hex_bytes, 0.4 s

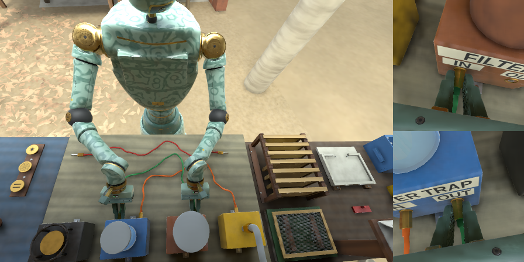R -213 832 88, 4 73 -68, -100 0 -7, 13. L 86 832 107, 7 73 -68, -100 3 -7, 13. Base. Camera 1690, 10 86 51, 99 -11 0

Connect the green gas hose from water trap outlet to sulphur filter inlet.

7D18007DC800800800FFF7CF7FA7D7800800800FF9810800800
